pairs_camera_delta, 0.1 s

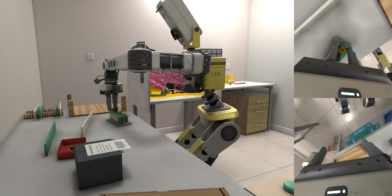R -30 -111 1295, 2 99 17, 0 17 -99, 110. L -172 49 1020, 2 99 17, 61 -15 78, 29. Base. Camera 1022, -2 -99 -17

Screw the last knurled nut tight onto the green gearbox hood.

R: position x=+0 y=+0 z=+0 | L: position x=-2 y=+0 z=-3 rotation rx=-0.5 ry=-24.4 rz=-4.2 | base forward=+0 left=+0 turn_left=+0.0
